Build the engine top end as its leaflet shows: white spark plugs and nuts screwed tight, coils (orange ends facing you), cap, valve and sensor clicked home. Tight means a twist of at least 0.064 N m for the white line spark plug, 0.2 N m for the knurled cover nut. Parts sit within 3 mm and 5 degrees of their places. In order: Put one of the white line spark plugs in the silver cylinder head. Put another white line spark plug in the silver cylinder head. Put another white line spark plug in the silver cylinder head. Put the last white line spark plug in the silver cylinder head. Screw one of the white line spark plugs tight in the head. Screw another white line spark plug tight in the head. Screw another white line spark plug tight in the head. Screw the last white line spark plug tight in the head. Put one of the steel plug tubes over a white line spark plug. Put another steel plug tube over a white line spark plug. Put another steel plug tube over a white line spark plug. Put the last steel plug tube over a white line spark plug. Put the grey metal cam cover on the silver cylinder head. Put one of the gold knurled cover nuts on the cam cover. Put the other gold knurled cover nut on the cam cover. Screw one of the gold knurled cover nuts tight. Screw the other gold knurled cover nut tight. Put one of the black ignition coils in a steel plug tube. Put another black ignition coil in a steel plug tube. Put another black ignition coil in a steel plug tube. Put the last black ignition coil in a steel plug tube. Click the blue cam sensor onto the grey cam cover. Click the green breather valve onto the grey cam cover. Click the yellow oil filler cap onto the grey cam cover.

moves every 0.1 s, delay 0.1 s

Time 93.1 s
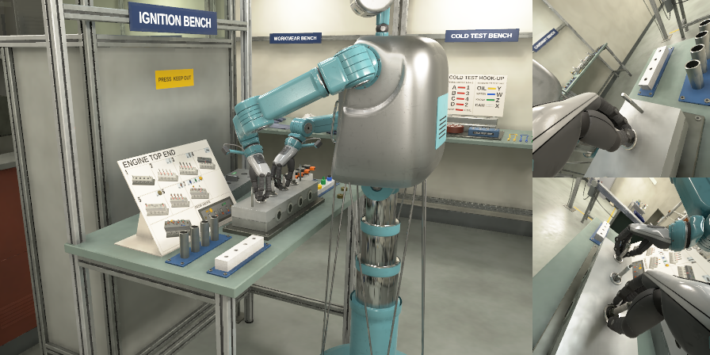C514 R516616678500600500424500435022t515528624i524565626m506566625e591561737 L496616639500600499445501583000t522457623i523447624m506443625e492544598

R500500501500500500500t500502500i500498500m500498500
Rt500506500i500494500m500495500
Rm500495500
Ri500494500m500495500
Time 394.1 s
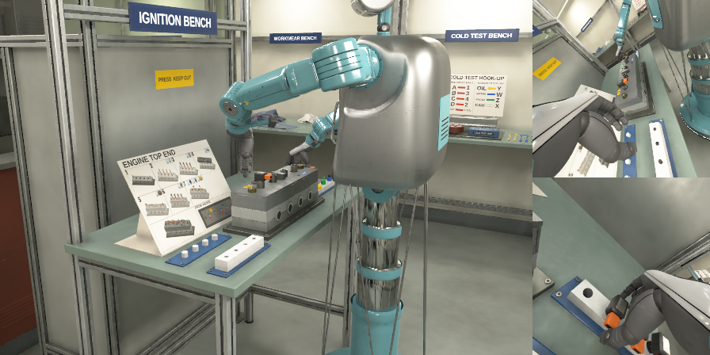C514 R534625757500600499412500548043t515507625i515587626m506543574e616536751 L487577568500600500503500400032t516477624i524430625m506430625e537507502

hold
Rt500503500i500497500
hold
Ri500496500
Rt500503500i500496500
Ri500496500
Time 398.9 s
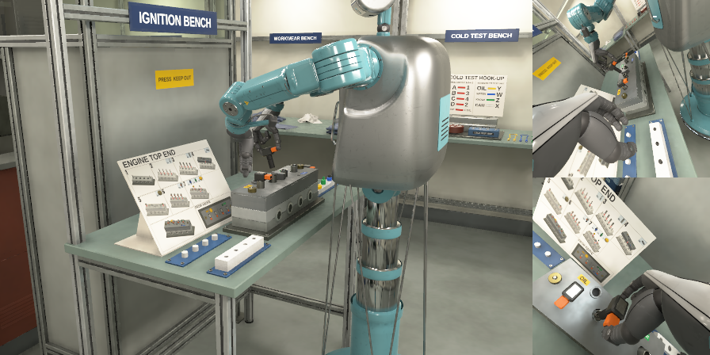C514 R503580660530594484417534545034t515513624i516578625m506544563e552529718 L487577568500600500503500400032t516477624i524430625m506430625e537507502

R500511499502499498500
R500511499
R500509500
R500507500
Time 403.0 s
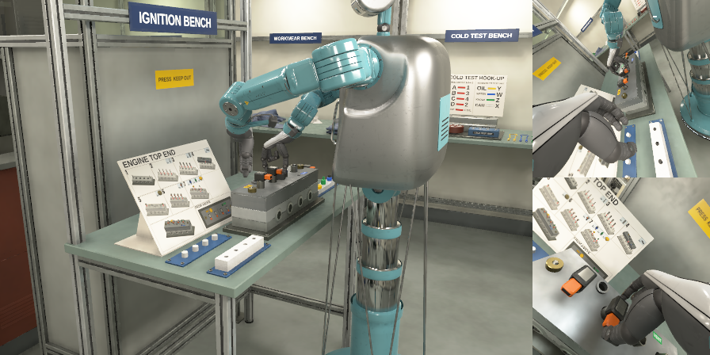C514 R508597658502600502412501548036t516511625i515578626m506545563e553538714 L487577568500600500503500400032t516477624i524430625m506430625e537507502

Rt500499500i500502500
Rt500498500i500502500
Rt500495500i500507500m500499502
Rt500495500m500499505
Rt499497500m500498507
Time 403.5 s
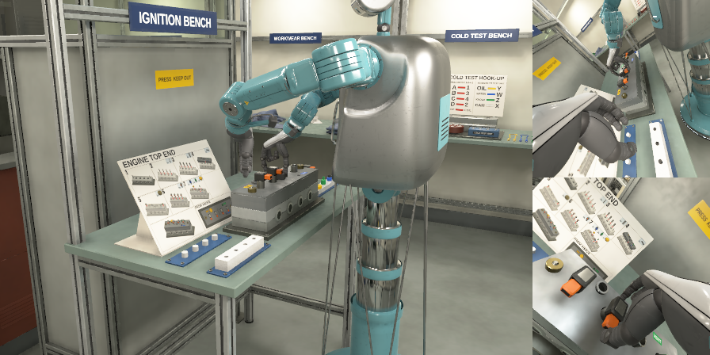C514 R508597658502600502412501548042t516507625i515584626m506544564e553538714 L487577568500600500503500400032t516477624i524430625m506430625e537507502

Rt499501500m500499507
R500498500m500500506
R500489500
R501479502
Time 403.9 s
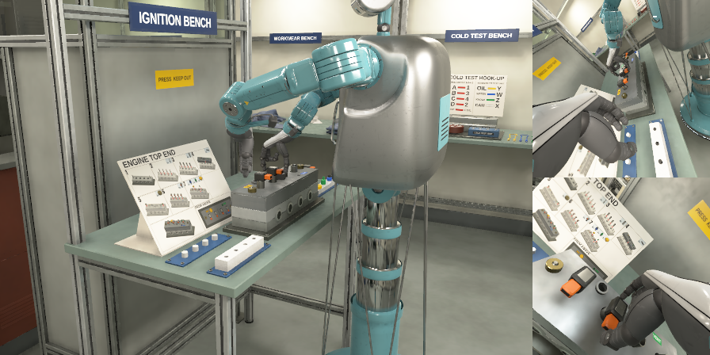C514 R508596658502600502412501548043t515507625i515586626m506543572e553538714 L487577568500600500503500400032t516477624i524430625m506430625e537507502

R504478511m500500501e501486513
R507483523m500500501e508486522
R510494537e519491533
R513504547e528495540
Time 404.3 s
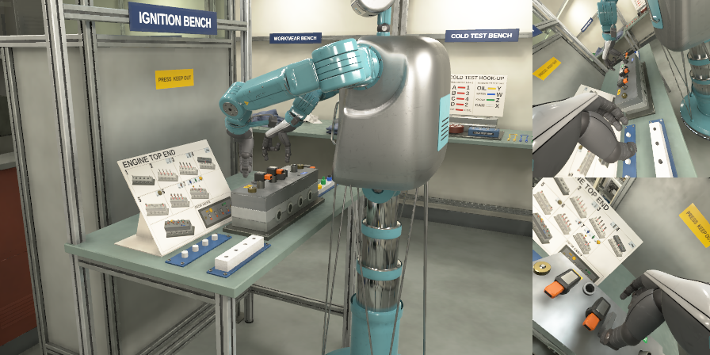C514 R510588665502600502412501548043t515507625i515587626m506543574e554533719 L487576568500600500503500400032t516477624i524430625m506430625e537507502

R515509551e535496542
R515509551e539495540
R515508551e542493537
R516509551500500500500e544492533
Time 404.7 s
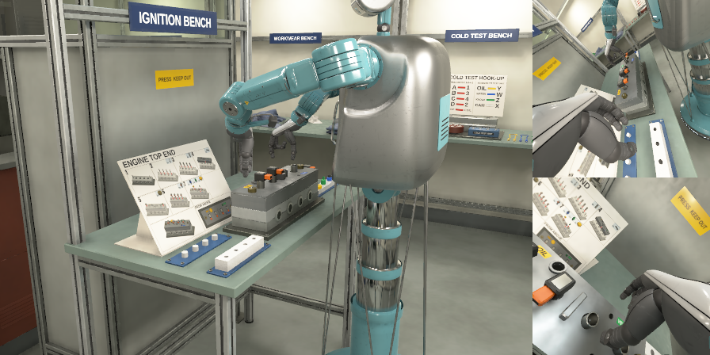C514 R516591686502600502412501548043t515507625i515587626m506544574e568531736 L487576568500600500503500400032t516477624i524430625m506430625e537507502

R515508551e545491529
R515508552e546490525
R515508552e547490521
R515508551499500501500e547491516
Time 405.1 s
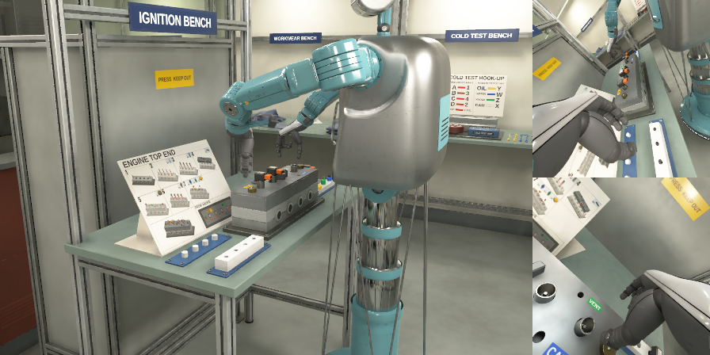C514 R523595708502600501412501548043t515507625i515587626m506544574e587527749 L487577568500600500503500400032t516477624i524430625m506430625e537507502

R515508551e544490512
R515508552
R516508552
R516508552
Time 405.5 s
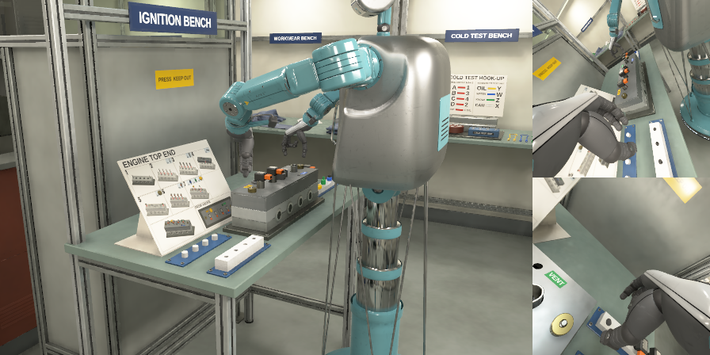C514 R530598730501600501412501548043t515507625i515587626m506544574e607523754 L487577568500600500503500400032t516477624i524430625m506430625e537507502

R515508551
R515508551
R515508551
R515509551500501501500e513492500
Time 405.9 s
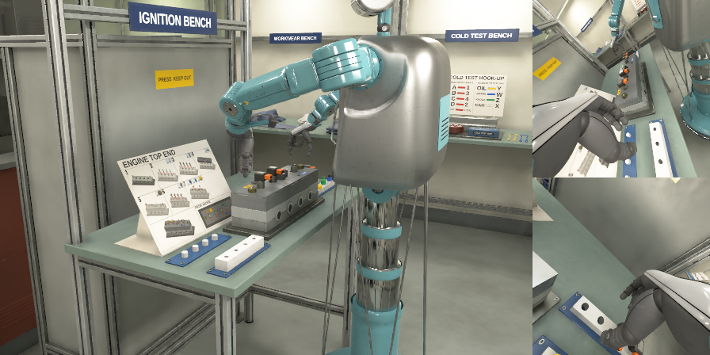C514 R536602752501600500412501548043t515507625i515587626m506544574e620520755 L487577568500600500503500400032t516477624i524430625m506430625e537507502

R513515544e505496500
R510521535e500505499
R506526520e494510499
R502525507500500500500
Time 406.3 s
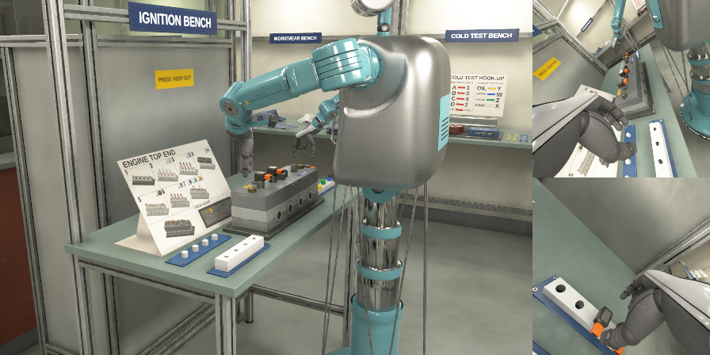C514 R542609770500600500412500548043t515507625i515587626m506544574e623520755 L487576568500600500503500400032t516477624i524430625m506430625e537507502

R500515501
R500505500
hold
hold
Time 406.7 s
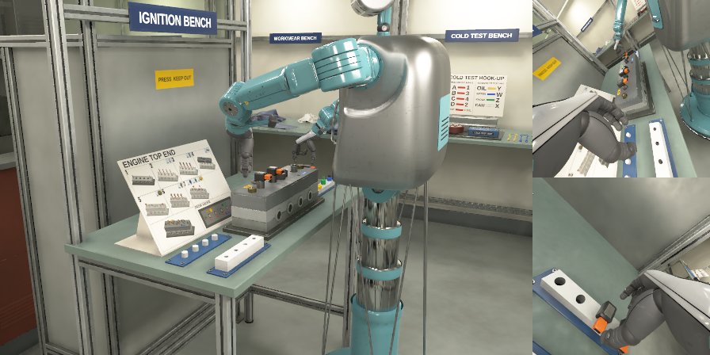C514 R542615770500600500412500548043t515507625i515587626m506544574e621523755 L487577568500600500503500400032t516477624i524430625m506430625e537507502

R500511499
R500521500
R500524500
R500520500
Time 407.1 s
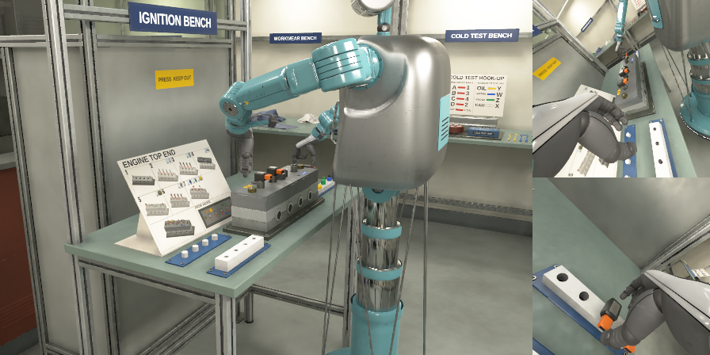C514 R542620770500600500412500548043t515507625i515587626m506544574e619525754 L487577568500600500503500400032t516477624i524430625m506430625e537507502

R500512500
hold
hold
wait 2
Rt500502500i500499500
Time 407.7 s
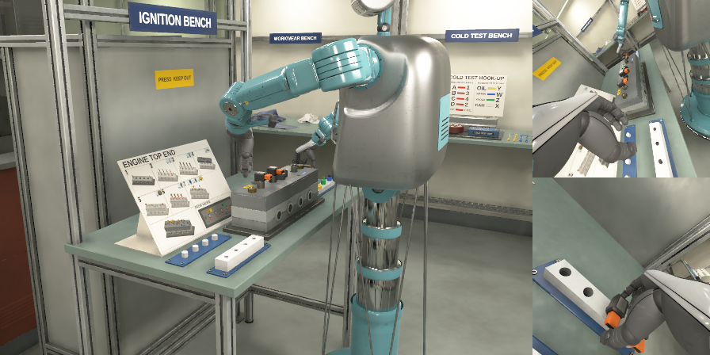C514 R542625770500600500412500548043t515507625i515586626m506544574e617528754 L487577568500600500503500400032t516477624i524430625m506430625e537507502

Rt500504500i500497500
hold
Rt500504500i500497500
Rt500503500i500496500
Rt500503500
Rt500503500i500496500
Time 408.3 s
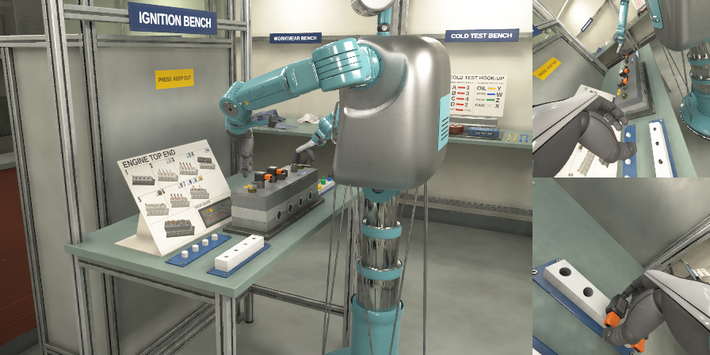C514 R542625770500600500412500548037t515512625i515583626m506544574e617528754 L487577568500600500503500400032t516477624i524430625m506430625e537507502

Rt500499500i501500500
Rt501505499i501494499m500500499
Rt501511499i501488499m500500497
Rt501516498i501484498
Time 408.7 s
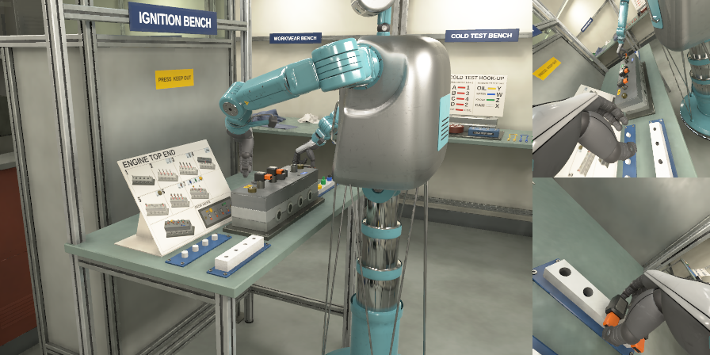C514 R542625770500600500412500548034t515513624i515580625m506544574e617528754 L487577568500600500503500400032t516477624i524430625m506430625e537507502

R500499500m500500497
R500496500t501517498i502483498m500500497
R500488500m500500497
R500481500m500500497
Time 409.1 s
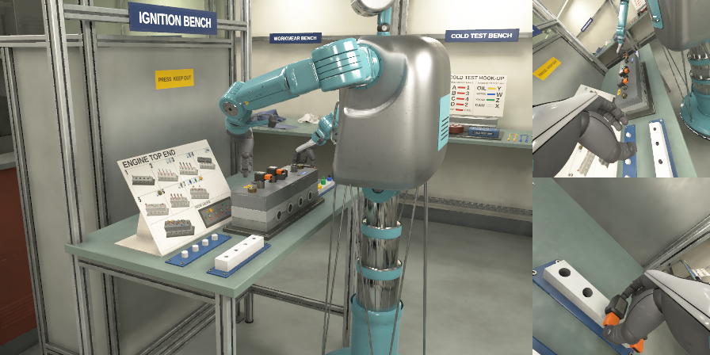C514 R542623770500600500412500548033t515514624i516579626m506544570e617528754 L487577568500600500503500400032t516477624i524430625m506430625e537507502

R500477499i501483497m500500497
R499476498
R498475496m500500497
R497473492499500499500
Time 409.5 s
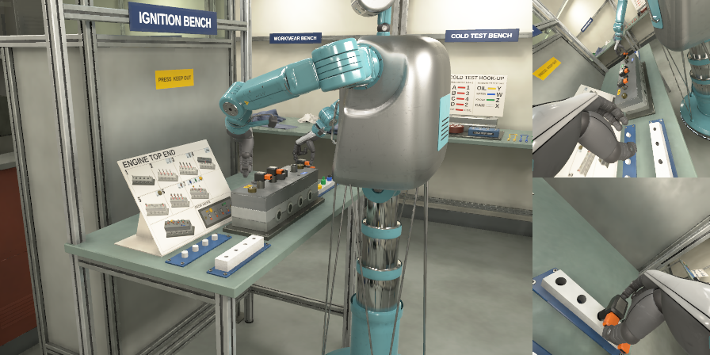C514 R541614770500600500412500548033t515514624i515579625m506544566e621523755 L487577568500600500503500400032t516477624i524430625m506430625e537507502

R494466484498500497500e505483502
R491459475498500496500m500501498e502482502
R489456468498500495500
R488458464497500495500
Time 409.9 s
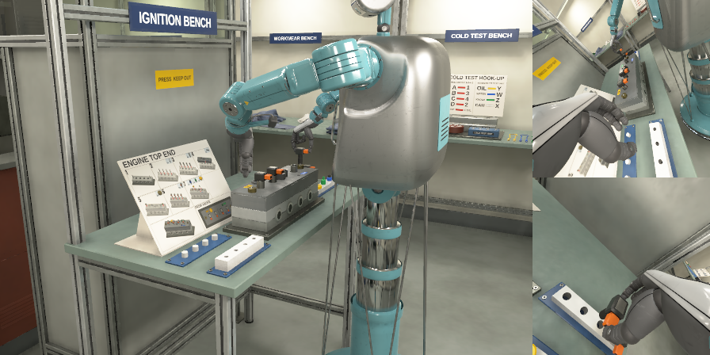C514 R539599762504600498413505548033t515513624i515579625m506544564e623517755 L487577568500600500503500400032t516477624i524430625m506430625e537507502

R487466458497500495500
R485473453497500495500
R483482449497499495500
R483490447497499495500e460494499
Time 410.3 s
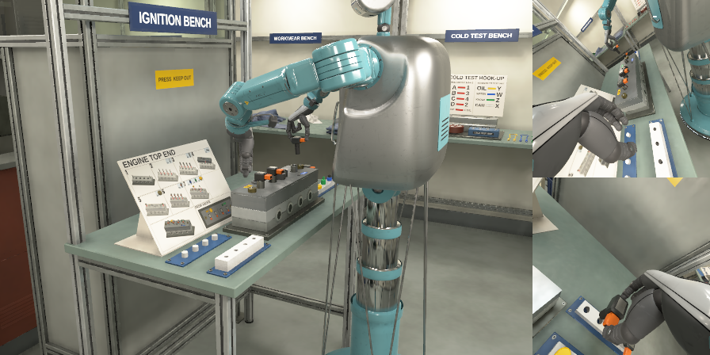C514 R533585743511599494413513548033t515514624i515579625m506545563e618513756 L487577568500600500503500400032t516477624i524430625m506430625e537507502

R483495446497500495500
R483497446497500495500
R483498446497500495500
R482497446497500495500
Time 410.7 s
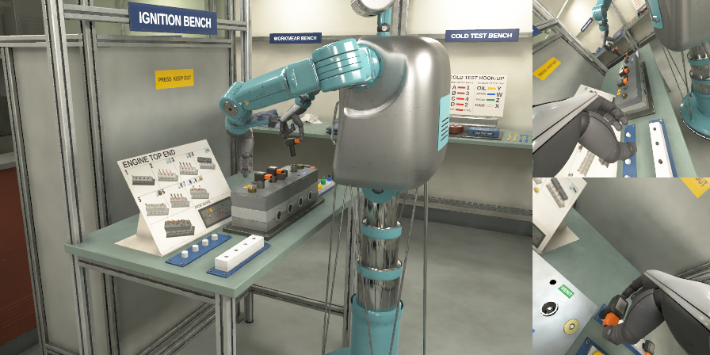C514 R526583720519598490414521547033t515514624i515579625m506545563e600512755 L487577568500600500503500400032t516477624i524430625m506430625e537507502

R483497446498500495500e448499480
R483497446498500496500e451499477
R483497446497500496500e453500473
R484497447497500496500e457501471
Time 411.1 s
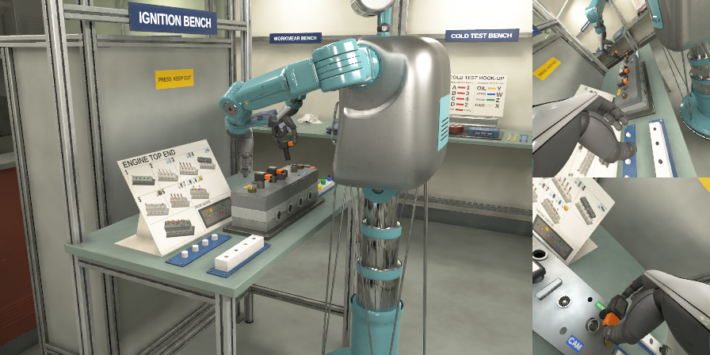C514 R519582697525596487416529546033t515514624i515579625m506545563e578512747 L487576568500600500503500400032t516477624i524430625m506430625e537507502

R487496457498500497500e466500474
R490495468498500497500
R494496483
R498498494
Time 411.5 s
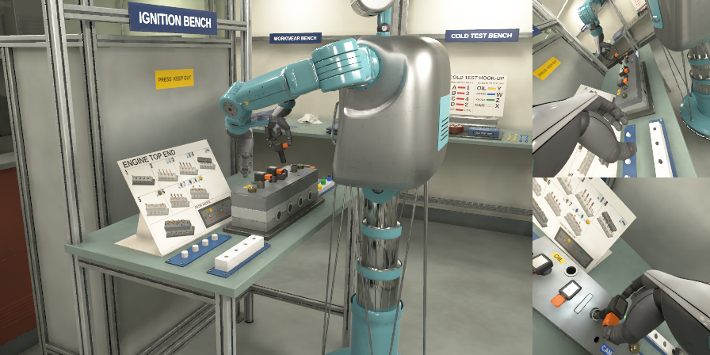C514 R514580680530594484418534545033t515514624i515579625m506545563e563512736 L487577568500600500503500400032t516477624i524430625m506430625e537507502

hold
hold
R500505500500499499500
R501511500501499498500
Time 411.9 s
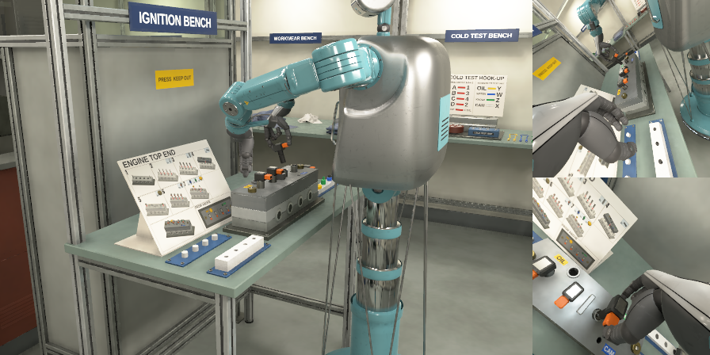C514 R514580679530594484418535545033t515514624i515579625m506545563e562513735 L487577568500600500503500400032t516477624i524430625m506430625e537507502

R501512500501499498500
R500510501
R500507500
R499505500
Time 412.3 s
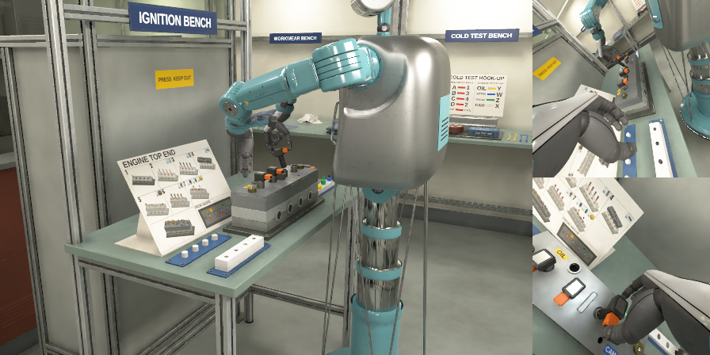C514 R514585679533593485418536544033t515514624i515579625m506545563e561515734 L487577568500600500503500400032t516477624i524430625m506430625e537507502

R497503501
R496501502500500501500
R500500500503500505500
R506501498505500509500
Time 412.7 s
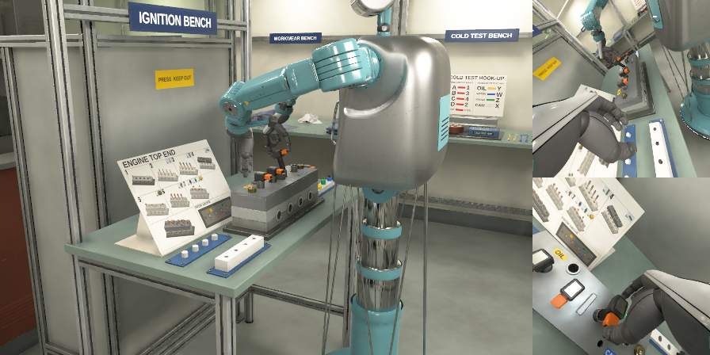C514 R513586680531594485417535545033t515514624i515579625m506545563e561516734 L487577568500600500503500400032t516477624i524430625m506430625e537507502

R509501495506500512500
R510501495507500512500
R510501494507500512500
R509501494506500511500e495503494
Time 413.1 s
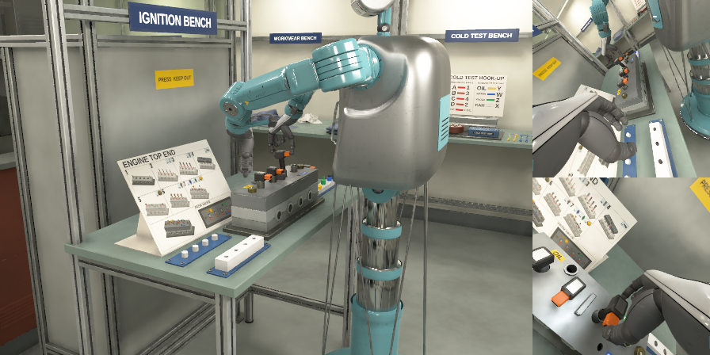C514 R516587678515599495413516547033t515513624i515579625m506545563e561517734 L487577568500600500503500400032t516477624i524430625m506430625e537507502

R506501496503500507500e497500497
R502500499501500503500
hold
hold
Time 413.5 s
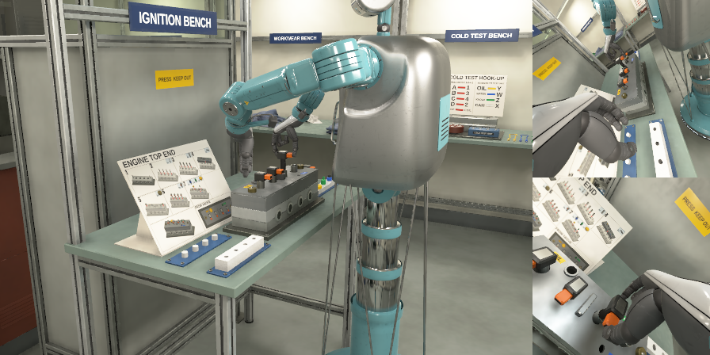C514 R518587677506600499412506547033t515513624i515579625m506545563e560517732 L487577568500600500503500400032t516477624i524430625m506430625e537507502

R501506500501500500500
R502513499501500501500
R502516499501500502500
R501515499501500502500
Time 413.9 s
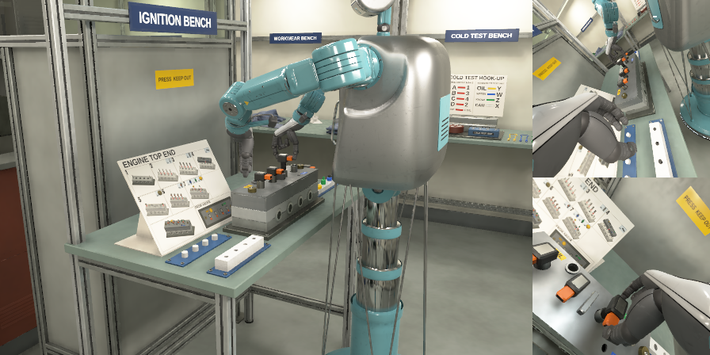C514 R518591677505600500412505548033t515513624i515579625m506545563e560519732 L487577568500600500503500400032t516477624i524430625m506430625e537507502

R501515500501500502500
R501513500
R501510500
R500508500
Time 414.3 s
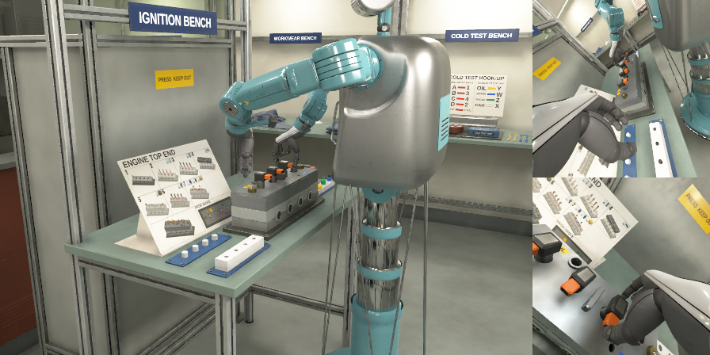C514 R519597677503600501412502548033t515513624i515579625m506545563e560524731 L487577568500600500503500400032t516477624i524430625m506430625e537507502

hold
hold
R500503500500500500500t502517498i501485498
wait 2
R500500500
R500497500e498495499
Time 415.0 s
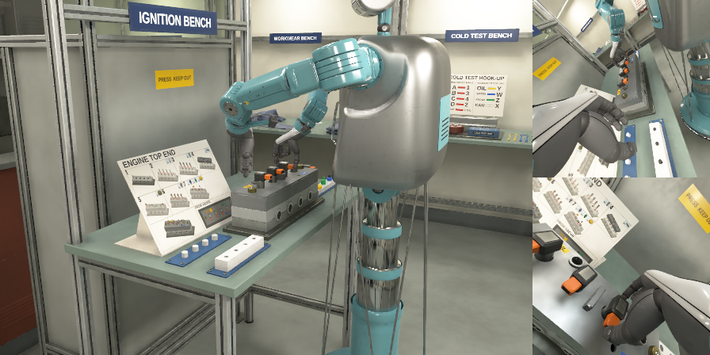C514 R519598677503600501412502548034t515513624i515578625m506545563e560525730 L487577568500600500503500400032t516477624i524430625m506430625e537507502

hold
R499498500
hold
hold
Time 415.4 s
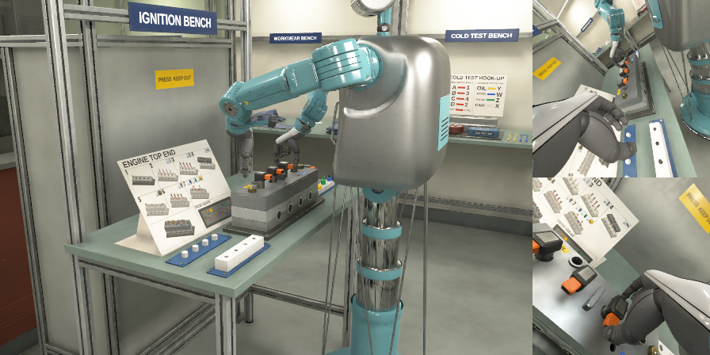C514 R519597677503600501412502547034t515513624i515579625m506545563e559524730 L487577568500600500503500400032t516477624i524430625m506430625e537507502

hold
Re507515503
Re515531505
Re518537504
Re518536501
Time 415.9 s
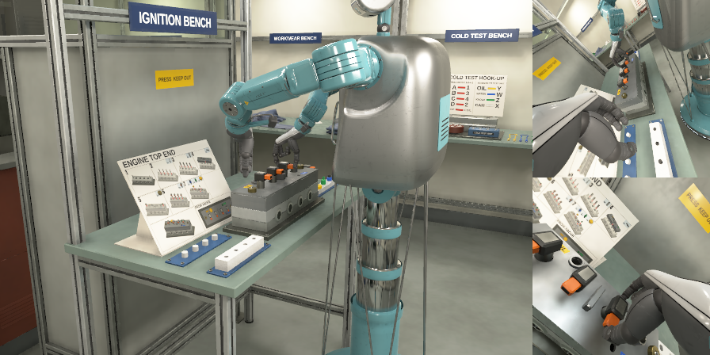C514 R519597677503600501412503547034t515513624i515579625m506545563e563530732 L487577568500600500503500400032t516477624i524430625m506430625e537507502

Re519535498
Re519535495
Re519534492
Re518533489
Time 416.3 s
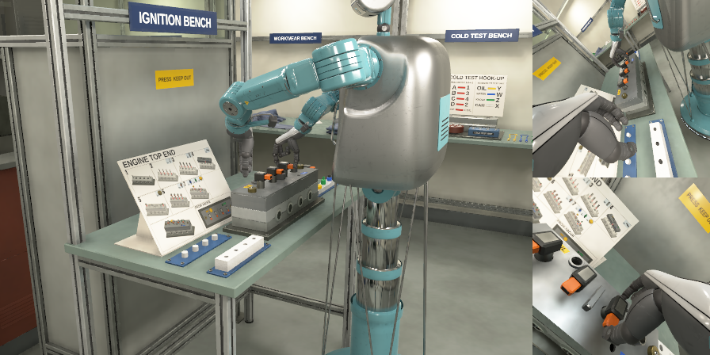C514 R519597677503600501412503547034t515513624i515578625m506545563e571545731 L487576568500600500503500400032t516477624i524430625m506430625e537507502

Re518531487
Re516527486
hold
hold
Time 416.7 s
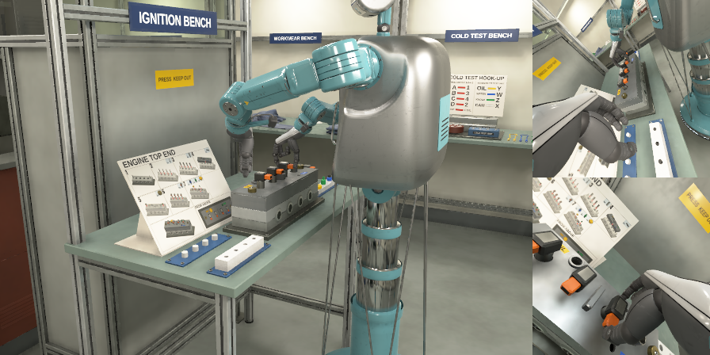C514 R519597677503600501412503548034t515513624i515578625m506545563e578559726 L487576568500600500503500400032t516477624i524430625m506430625e537507502

hold
Rt501510499i501492499
Rt500501500i500499500
Rt500499500i500501500
R500499499t500499500i500502500
Rt500499500i500502500
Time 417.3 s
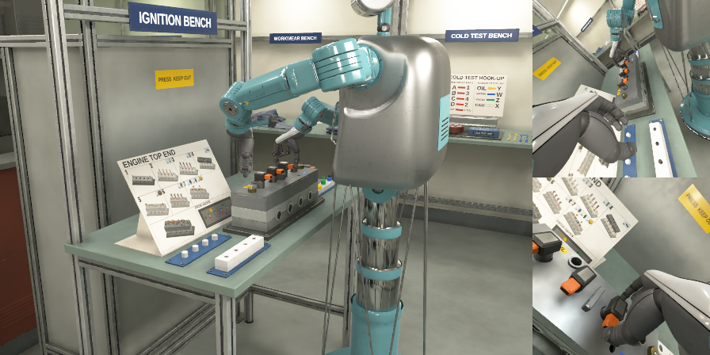C514 R518597677503600501412502548036t515511625i515579626m506545563e579559725 L487577568500600500503500400032t516477624i524430625m506430625e537507502

Rt500498500i500503500
Rt501494500i500507500m500499504
Rt500496500i500506500m500500506
Rt500498500m500500506
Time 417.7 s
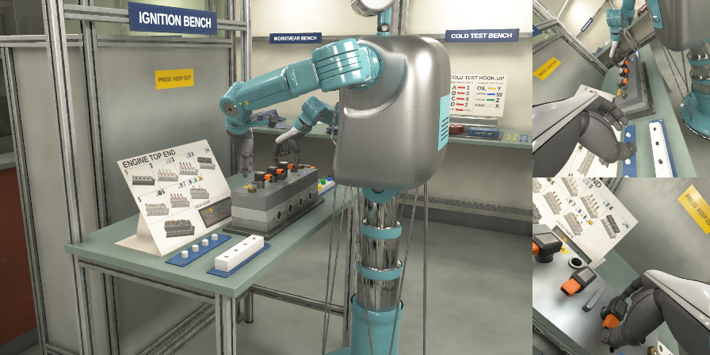C514 R518597677503600501412502548043t515507625i515585626m506544565e579559725 L487577568500600500503500400032t516477624i524430625m506430625e537507502

Rm500500506
R500495500m500499505
R501484501m500499504
R502478506
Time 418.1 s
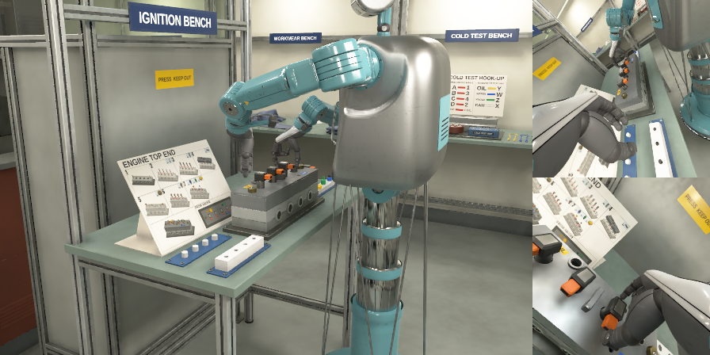C514 R518595677503600501412502548044t515506625i515587626m506543572e579559725 L487577568500600500503500400032t516477624i524430625m506430625e537507502

R504480517m500500501
R508488530
R512499543t500501500
R514508550
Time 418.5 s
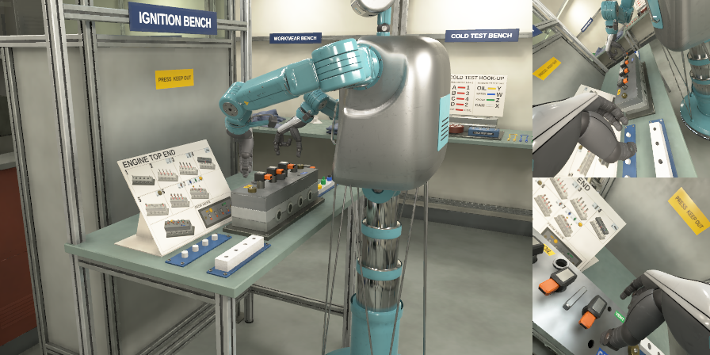C514 R521588686503600501412502548044t515506625i515587626m506543574e581556731 L487577568500600500503500400032t516477624i524430625m506430625e537507502

R515510552
R515510552500500501500e548480528
R514511552e546476524
R514511553
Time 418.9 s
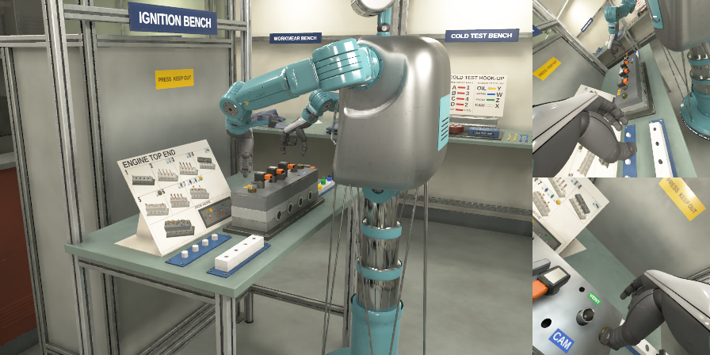C514 R527592708502600501412501547043t515507625i515587626m506543574e601549744 L487577568500600500503500400032t516477624i524430625m506430625e537507502

R515510553
R515510552
R514511552
R514511552499501501500
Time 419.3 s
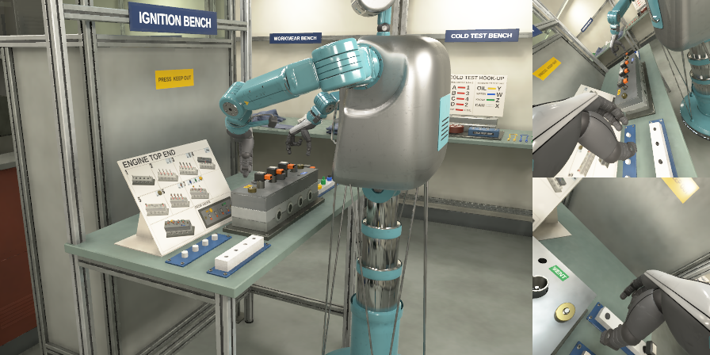C514 R534597730502600501412501547043t515507625i515587626m506543574e619539750 L487577568500600500503500400032t516477624i524430625m506430625e537507502

R515510552
R515510552
R515511552
R514510553
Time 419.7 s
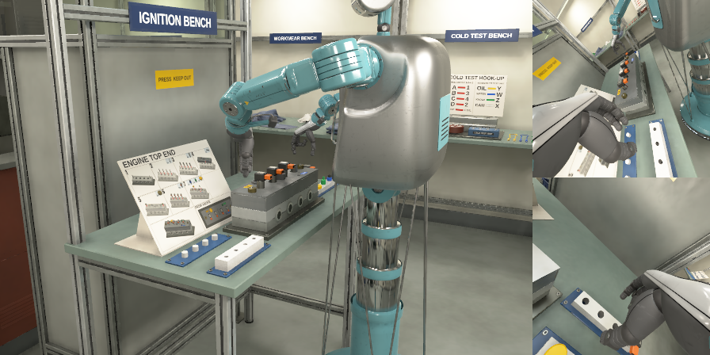C514 R540602753501600500412501548043t515507625i515587626m506543574e629531751 L487577568500600500503500400032t516477624i524430625m506430625e537507502

R514510553
R514511551500500501500
R513514547
R511518538
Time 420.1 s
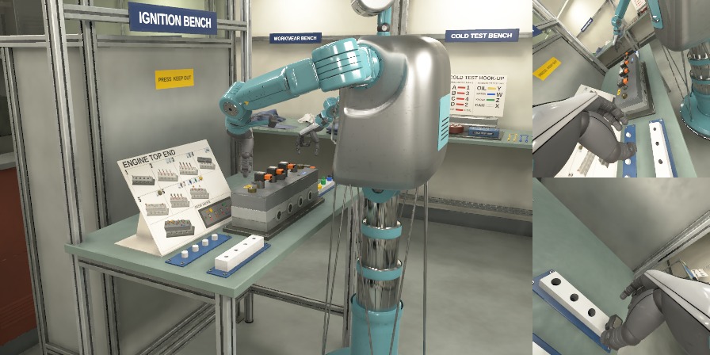C514 R546606775501600500412501548043t515507625i515587626m506543574e633528752 L487577568500600500503500400032t516477624i524430625m506430625e537507502

R506522522
R503520509e492506500
R501511502
hold
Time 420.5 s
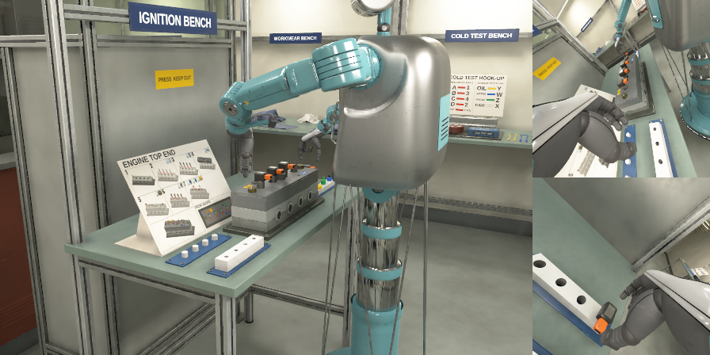C514 R549614783500600500412500548043t515507625i515587626m506543574e630531752 L487577568500600500503500400032t516477624i524430625m506430625e537507502

hold
R500511500
R500522500
R499524500
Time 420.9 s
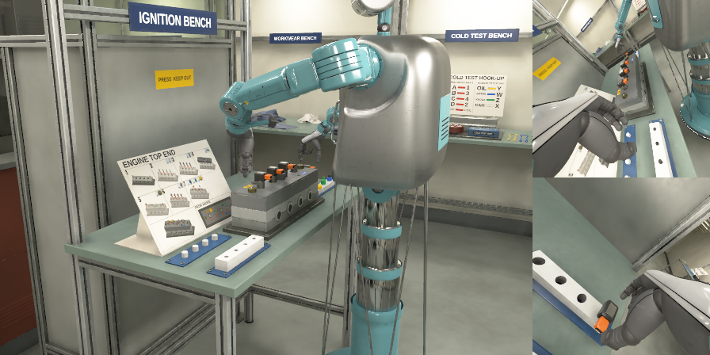C514 R549618783500600500412500548043t515507625i515587626m506543574e629531751 L487577568500600500503500400032t516477624i524430625m506430625e537507502

R500520500
R501512500
R500504500
hold
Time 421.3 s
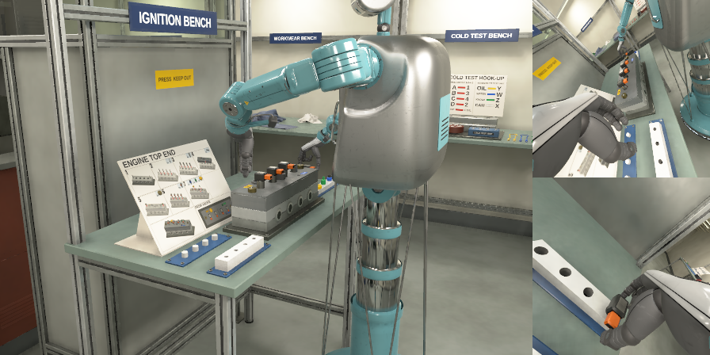C514 R549625783500600500412500548043t515507625i515587626m506543574e626536750 L487577568500600500503500400032t516477624i524430625m506430625e537507502

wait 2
R500500500
Rt500504500i500496500
hold
Ri500496500
Rt500503500i500496500
